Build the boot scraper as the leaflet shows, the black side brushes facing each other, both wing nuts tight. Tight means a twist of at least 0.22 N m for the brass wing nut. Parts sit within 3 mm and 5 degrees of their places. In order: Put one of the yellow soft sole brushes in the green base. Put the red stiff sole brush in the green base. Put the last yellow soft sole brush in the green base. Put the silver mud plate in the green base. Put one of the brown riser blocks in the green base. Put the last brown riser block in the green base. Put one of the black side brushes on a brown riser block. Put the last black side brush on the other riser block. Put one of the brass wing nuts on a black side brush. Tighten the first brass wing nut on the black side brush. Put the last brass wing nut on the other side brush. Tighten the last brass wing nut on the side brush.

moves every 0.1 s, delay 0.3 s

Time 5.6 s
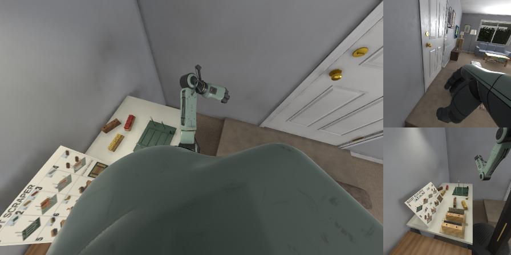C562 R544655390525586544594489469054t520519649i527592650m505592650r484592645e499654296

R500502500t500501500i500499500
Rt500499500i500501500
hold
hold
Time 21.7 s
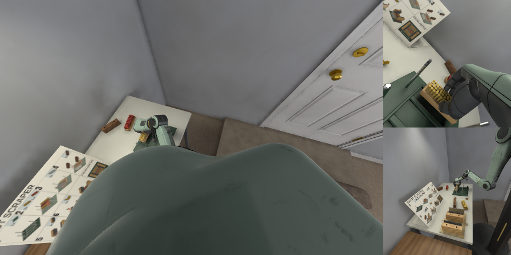C562 R422702347486598515402484515028t521533648i527582650m505580649r484577645e492666260

R500504500t499533488r501496499
R500504500
hold
hold
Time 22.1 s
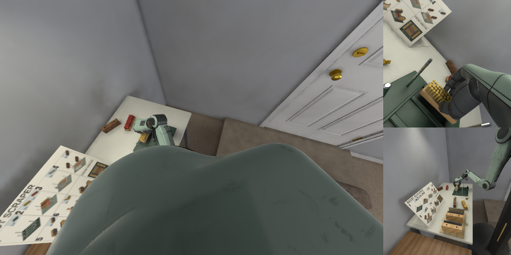C562 R422703347487598514402485514028t521533648i527582650m505580649r484577645e492666261

hold
R501507500
R501512499499501499500
R500513499
R500511499
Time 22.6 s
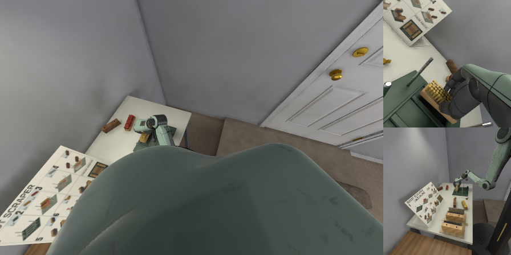C562 R422704347487598514402485514028t520533648i527582650m505580649r484577645e492666261

R499508498
R499505497499500501500
R500504499497500502500
R501504502495500502500
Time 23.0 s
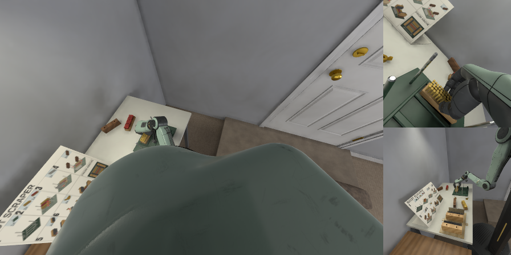C562 R422709347488598514402486515028t520533648i527582650m505580649r484577645e492666260

R501504503495500501500
R501504502496500501500
hold
hold
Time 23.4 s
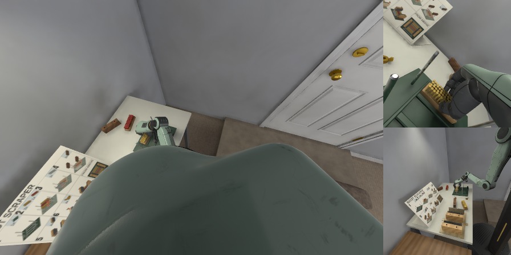C562 R422710346486599509402485516028t520533648i527581650m505580649r484577645e492666262

hold
R501501500t499517495i500490497m500495498r500498499
R502501500t500501500i500500501m500499500r500499500
R502501500t500499500i500501500m500501500r500501500
Rr500501500
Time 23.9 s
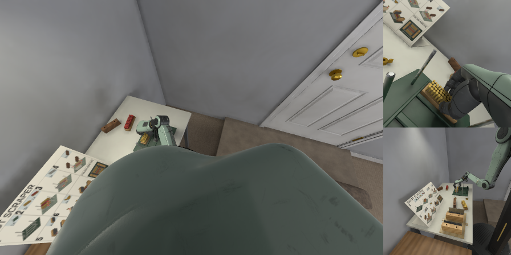C562 R422711347485599506403484517028t520533648i527581650m505579649r484577645e491666263

R501501500t499500500i500500499m500501500r500501500
Rt500499500i500501500m500501500r500501500
Rt500497500i500503500m500504500r500504500
Ri500503500m500503500r500503500
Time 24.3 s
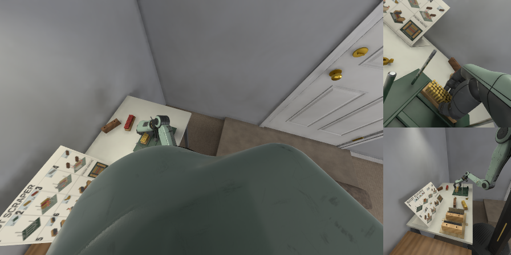C562 R422711346485599506403484517032t520531649i527584650m505581649r484579645e492666263

hold
R500499500t500499500m500499500r500502500
R500489500t500499500i500499500m500499500r500503500
R498478502t500497500i500501500m500502500r500504500
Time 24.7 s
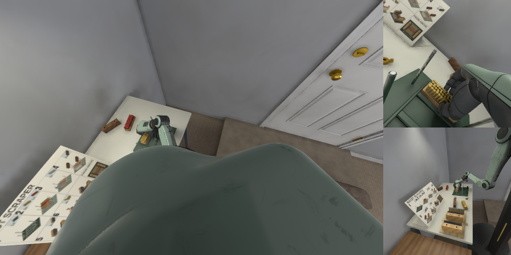C562 R423711346485599506403485517038t520529649i527587650m505584649r484582645e492666263

R487475509502498501500t500494500i500504500m500506500r500507500
R474478518504497503500
R465489525505495503500m500504500
R459499529505494503500
